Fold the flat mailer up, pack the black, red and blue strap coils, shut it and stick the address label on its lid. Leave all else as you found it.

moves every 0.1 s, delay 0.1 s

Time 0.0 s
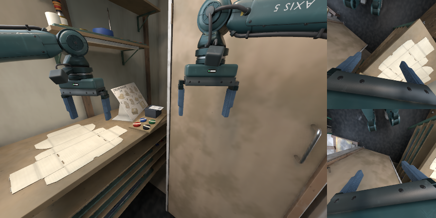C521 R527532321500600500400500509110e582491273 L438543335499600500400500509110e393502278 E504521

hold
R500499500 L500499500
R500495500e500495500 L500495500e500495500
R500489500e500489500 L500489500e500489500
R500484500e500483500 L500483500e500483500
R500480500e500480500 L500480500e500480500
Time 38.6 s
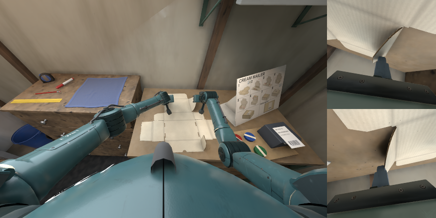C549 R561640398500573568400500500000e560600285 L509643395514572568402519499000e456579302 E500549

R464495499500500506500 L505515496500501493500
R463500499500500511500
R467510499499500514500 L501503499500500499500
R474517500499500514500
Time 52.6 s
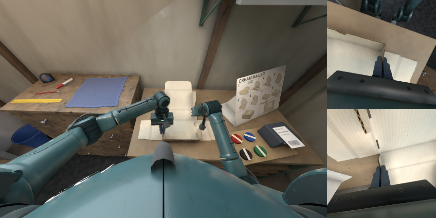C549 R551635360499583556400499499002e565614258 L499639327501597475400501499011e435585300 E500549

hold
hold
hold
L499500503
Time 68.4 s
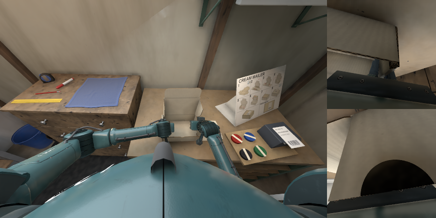C549 R549646353499571570400499500002e565616241 L500645342500582558400500499011e427592292 E500549

L499498500
L499498500
L500497500
L500497500500500500496
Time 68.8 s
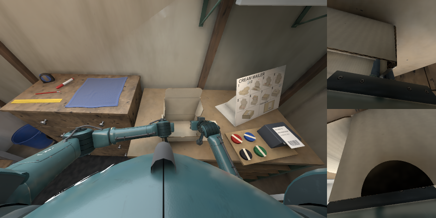C549 R549646353499571570400499499002e565616240 L500645342499582558400500499009e427592293 E500549

L500497501
L500496501500500499500
hold
L500496500
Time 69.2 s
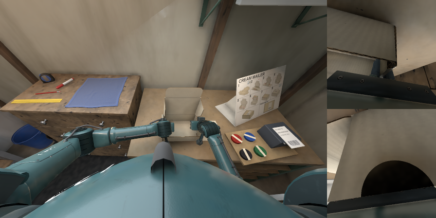C549 R549646353498571570400498499002e565616240 L500644342498582558400499499009e427592293 E500549

L500495500
hold
L501495501
hold
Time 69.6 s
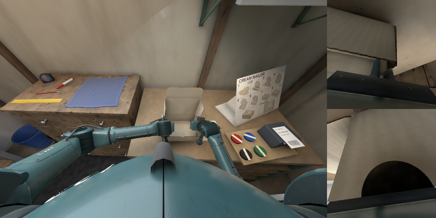C549 R549646353498571570400498499002e565616240 L499643342498582558400498499009e427592293 E500549

L501496500
hold
L501497500
L501499500
L501507500
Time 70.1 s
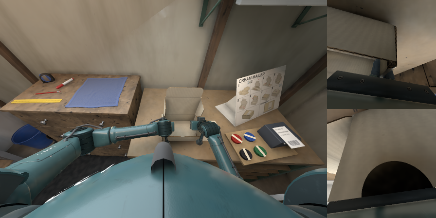C549 R549646353498571570400498499002e565616240 L499643342498582558400498499009e427592293 E500549

L501516500
L500518499
L499517498
L499522498
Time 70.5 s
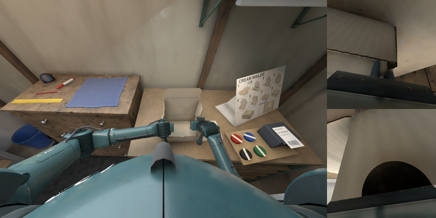C548 R550646353500571570400500500002e565616241 L500646343500581558400501499009e427593292 E500549

L499525497
L499524497
L499524498
hold
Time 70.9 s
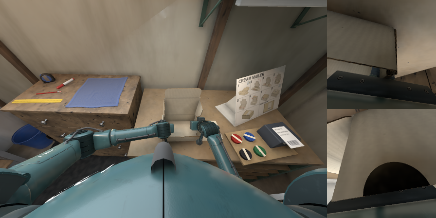C548 R550646353500571570400500500002e565617242 L500648343500582558400501500009e427594292 E500549

hold
hold
hold
L499512498e501501500
L499504498
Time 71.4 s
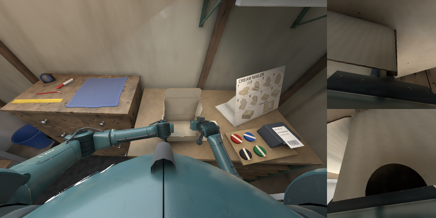C548 R550646353500571570400500500002e565617241 L500648343500582558400501500009e427593292 E500549

L499503498
R502504500501500500528 L500502498
hold
hold
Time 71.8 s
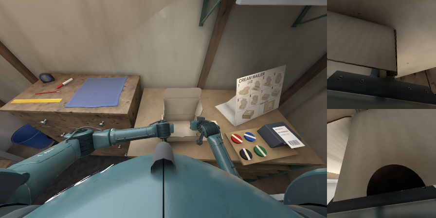C549 R550646353499571570400500499008e565616241 L500647342500582558400500499009e427593292 E500549

hold
R500503498
hold
R500502496
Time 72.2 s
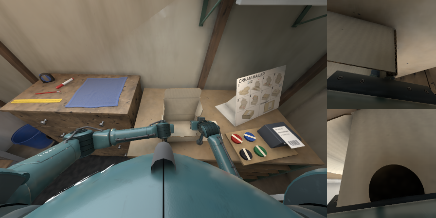C549 R550646353500571570400500499030e565616240 L500647342500582557400500499009e427593292 E500549

R500492487
R501480476
R501466465 L499502500
R503459460500501500491
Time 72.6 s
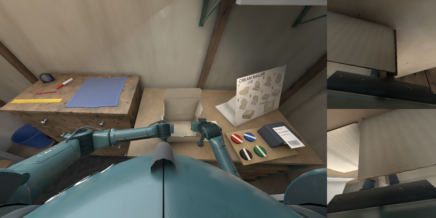C549 R550640346499571570400500499030e567616233 L500647342500582557400500499009e426593292 E500549

R512463463495503502500
R524472471490506504491
R532485483487507505491
R536496492485508505493
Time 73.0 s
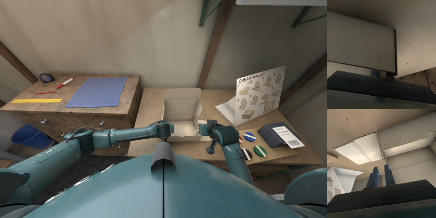C549 R556626332500577564400496505013e570615229 L500648342500582557400500499009e426593292 E500549

R539501497484509506495
R540503500484509506497
R543512508485508505497
R546523516487507504500
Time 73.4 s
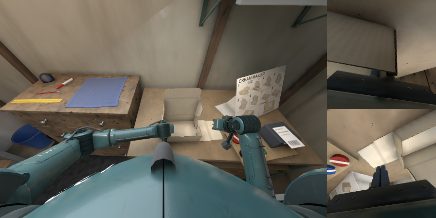C549 R573627331500589545402491519000e576614241 L500648342500582557400500499009e426593292 E500549

R544531520489506503500
R538533520492504502500
R525532514495502500500
R511527506498501500500
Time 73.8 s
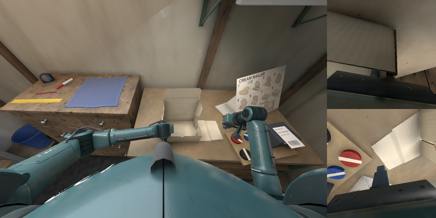C549 R590640339499595532404490527000e581612250 L499648342500582557400500499009e426593292 E500549

R502516502
hold
R499501500
hold
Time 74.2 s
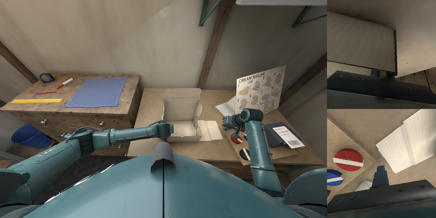C549 R592645340499595531405490528000e580612250 L500648342500582557400500499009e426593292 E500549

hold
hold
R498505503500500503500 L500502500500500499500
R496510505500500507500 L500502500500500497500
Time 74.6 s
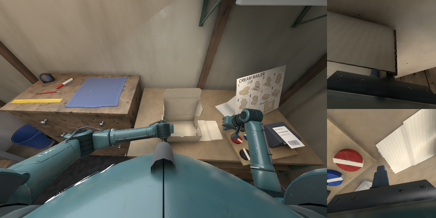C549 R591646340498595531405489528000e580612250 L500648342500582557400501499009e426593292 E500549

R495511504500500510500 L500502500500500497500
R495509501500500510500 L499502500500500497500
R493505500
R491502500
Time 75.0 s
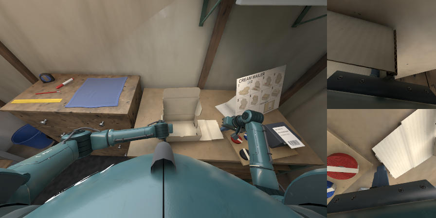C549 R589650341486594531407477528000e579612252 L499647342503582557400505499009e424593291 E500549

R493500500
R495501500 L501502500500500499500
hold
hold
R495493500500499508500
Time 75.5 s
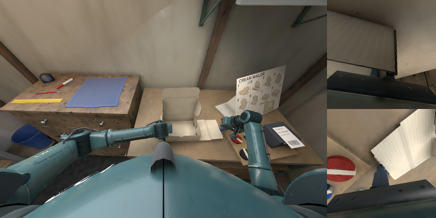C549 R588649341487594531407478528000e578612251 L499648342503582557400504499009e424593291 E500549

R493484500499499515500
R488477500499500518500 L503502500500500500500
R482474500499500519500 L504502500500500502500
R476471500500500519500 L504502500500500502500
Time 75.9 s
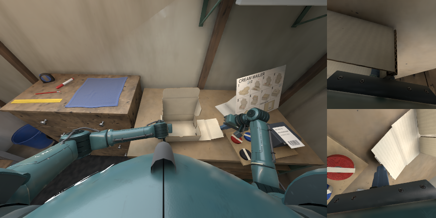C549 R585642341469590530412461528000e579611255 L499648342501582557400502499009e425593291 E500549

R472469500500500520540 L504502500500500501500
R470472499500499519540e496500504
R471477497501498517540e505500497
R472484495504495513540e506501491
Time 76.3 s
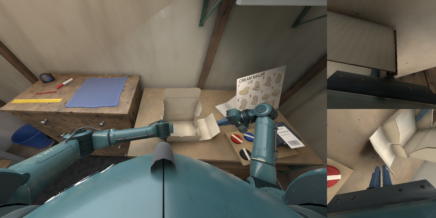C549 R574630340446579530426439527016e578611256 L499648342500582557400501498009e426593292 E500549

R472492495507491508539e500502490
R473497495508489502500
R476501495508490498500
R478503496508491497500
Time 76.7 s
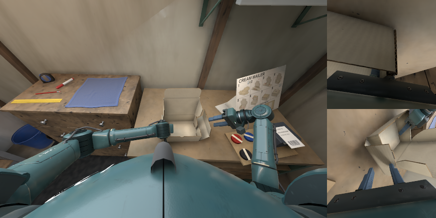C549 R563627338436571530429431512053e577612252 L499648342500582557400501500009e426593292 E500549

R479505498508491497500
R482506499505494496500
R483508499501498494500
R481511498499499491500 L501502500
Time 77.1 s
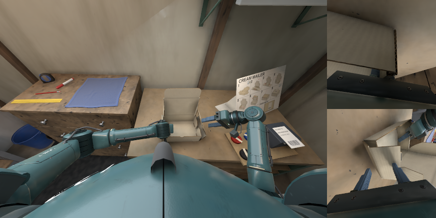C549 R556628338437571531425434498060e574614250 L499648342500582557400501500009e426593292 E500549

R483512499499499489500
R489514500500499487500 L501502500501499501500
R493516500500500485491
R497517501502501483500
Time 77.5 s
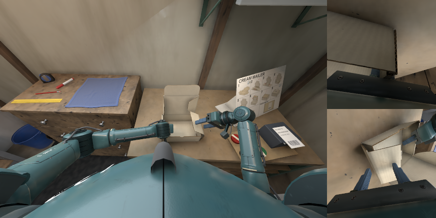C549 R549632337448580530416446498060e573614249 L499648342500582557400501500009e426593292 E500549

R501515502505503482500
R503513503507503483491
R503514505508503483500
R504519508508503482491
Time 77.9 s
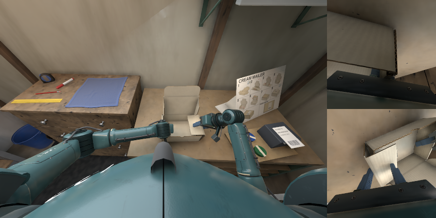C548 R549636338469587539406467497045e573615246 L500648342500582557400500499009e427593292 E500549

R505522512508502482500
R508526514508502481491
R511529513507503480500
R513531513506503484500
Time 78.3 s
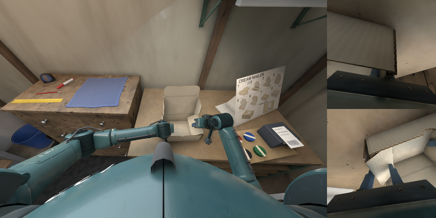C548 R548638342487584552401488495038e571615244 L500648343499582557400501497009e428593293 E500549

R501498501497499505491 L500502503500500500500
R491475494497498512491
R495484495499499505491
hold
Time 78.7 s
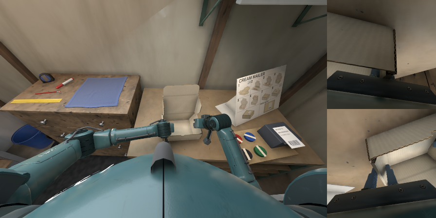C549 R548638342486585551401487495020e571615243 L500647342500583556400502498009e426593292 E500549

R498498500500500500491
R498498500500500501510 L501502500
hold
hold
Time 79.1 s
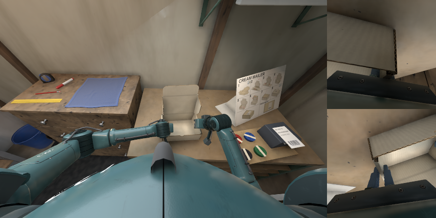C549 R548638342487585551401487495021e571615243 L499648342500583556400502497009e427593291 E500549

hold
R500501502500500499497 L501502500500500500500
R501505508501499494500
R502509512502498492500
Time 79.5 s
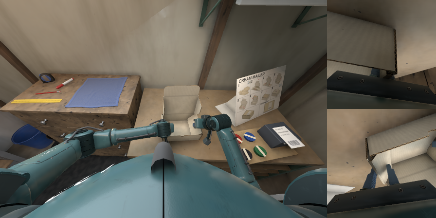C549 R548638342487585551401488495027e571615245 L499648342499583556400500497009e427593292 E500549

R502511511503499493500
R502512508504500495500
R501512507504500497500
R501510506503500498503
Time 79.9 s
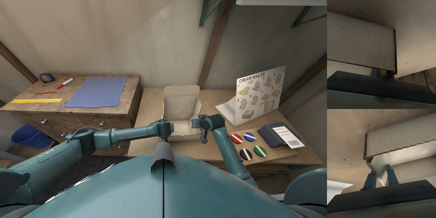C549 R548643346495583555400498494027e571615245 L500648342499583556400501497009e427593292 E500549

R500506504502500498500
R500502501
hold
hold
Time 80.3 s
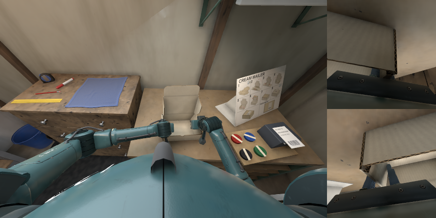C549 R548645348496582557400500494030e570615245 L500648342499583556400501497009e427593292 E500549

hold
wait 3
R501501501
hold
hold
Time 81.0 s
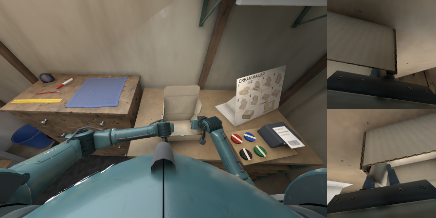C549 R548645348496582557400500494030e570615245 L500648342499583556400501497009e427593292 E500549

R501501501500500500491
hold
hold
R500499500500500500491
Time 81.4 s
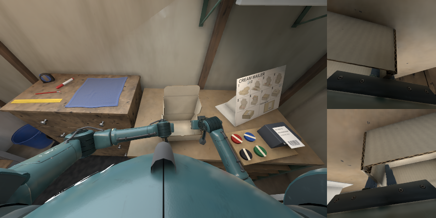C549 R549645348496582557400500494021e571615245 L500648342499583556400501497009e427593292 E500549

R500498500
R499497500500500500494
R499497500
R498496500500500501496
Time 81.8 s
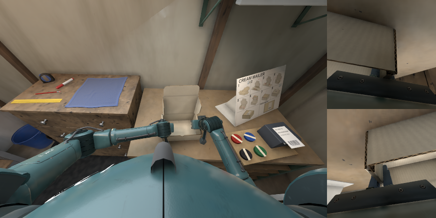C549 R549644348497582557400501494009e571615245 L500648342499583556400501497009e427593291 E500549

R498496500
R497495500500499502496
R497495500500499502500
R497495500
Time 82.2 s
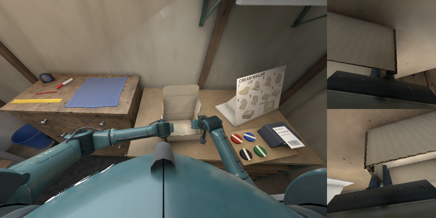C549 R549644348498582557400502494009e570615245 L500648342500583556400502497009e427593291 E500549

R498495499
R497494499
R497494500
R497494500
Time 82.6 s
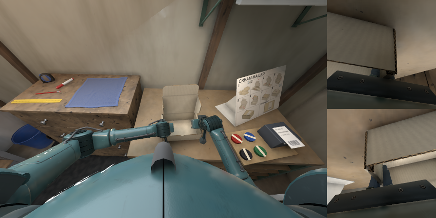C549 R549643348499582557400503495009e570615245 L500647342501583556400503497009e426593291 E500549

hold
hold
hold
R497507500
R496516499
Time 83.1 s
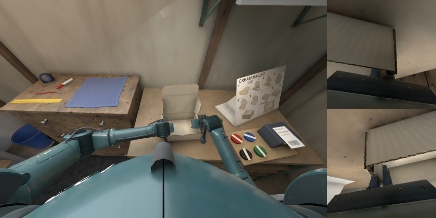C549 R549642348499582557400503495009e570615245 L500647342501582557400503497009e426593291 E500549

R498518498
R498516498
R499521497
R499525497
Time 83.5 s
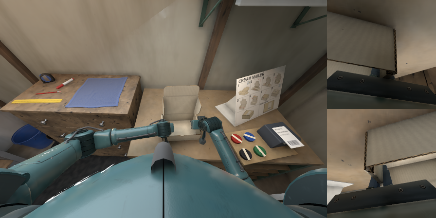C548 R549645349497581558400500494009e571615245 L499648343498583556400500497009e428593292 E500549

R498527496
R498526496
hold
hold
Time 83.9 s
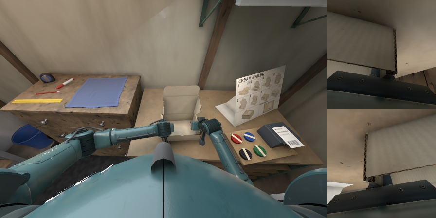C548 R549647349497580559400500494009e571615245 L499648343498583556400500497009e428593292 E500549

hold
R499511497 L502502500500500500531
R499502497 L502500499
R498500497 L502490492
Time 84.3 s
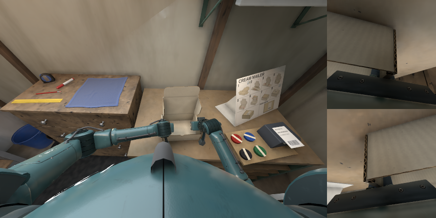C549 R549647348496581559400500494009e571615244 L499648342498583556400500497014e427593292 E500549

L502476484501501500500
L503460476501503500500
L503451473500506501500e492488507
L502450479500515504500e489480513
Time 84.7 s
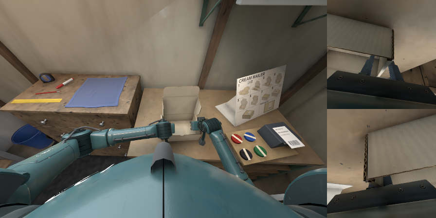C549 R548647348496582557400499494009e570615244 L500636334500583556400501500040e424591293 E500549

L502453488500524506500e485475516
L501459496499528506500e483473515
L502464501499529506500e483471514
L502468503499529506500
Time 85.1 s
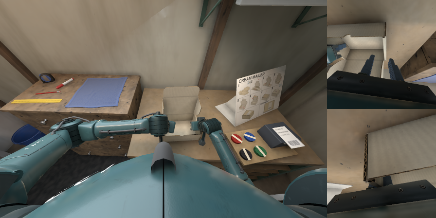C549 R548647347496582557400499494009e570615244 L500617329513583554406493533040e417580299 E500549

L502468503500530506500
L502468503500529506500
L502468504500529506500
L504467507500529506500
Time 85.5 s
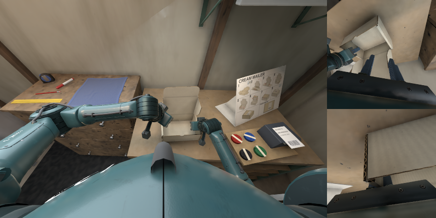C549 R549647347496582557400500494009e570615244 L501604330526585546429484569040e411568303 E500549

L505466512500529507500
L510464523502528508500
L516463536504527508500
L522466547506524508500
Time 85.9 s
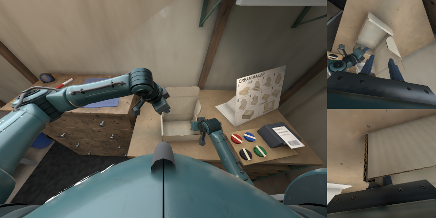C549 R549647347496582557400500494009e571615244 L504589337533587535466476591040e414556308 E500549

L524474552507520507500
L521500544506514505500
L515526530504508503500e520506504
L509536517e510512500
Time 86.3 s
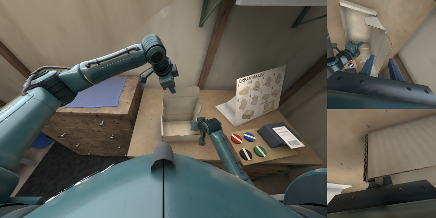C549 R548647347496582557400499493009e570615244 L513584356534588533492467594040e425551312 E500549

L505529508503501501491
L503518500512500502500
L501508496522500502491
L500503494527500502491
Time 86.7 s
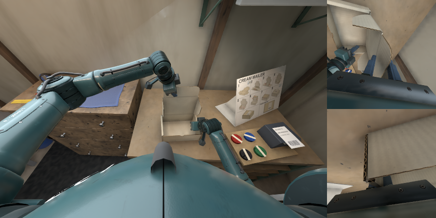C549 R549647347496582557400500494009e570615244 L516593359533584543495456590027e425555311 E500549

L500503494528501503491
L500504495528501503500
L500506496528500503491
L500507496528500503500
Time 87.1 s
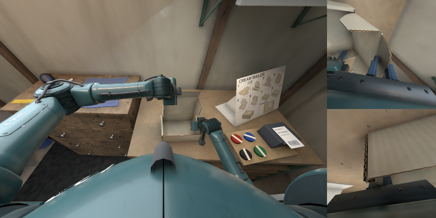C549 R549647348496582557400500494009e570615244 L516594356532561572497424565016e423561310 E500549

L500506497529500503494
L500506497529500503500
L499504498529500503500e506517495
L499504498529501503500e508516495
